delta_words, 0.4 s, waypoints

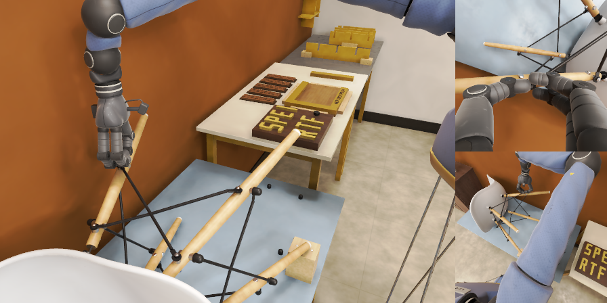R -266 491 763, 4 99 -11, -9 -10 -99, 0, tips 0 -12 158, 15 5 157, -15 13 161. Base. Camera 889, 0 51 86, 100 0 0

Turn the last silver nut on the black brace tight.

R left 2 down 1 near 7 cw 44t500505496i500500500m500490495 B500500500
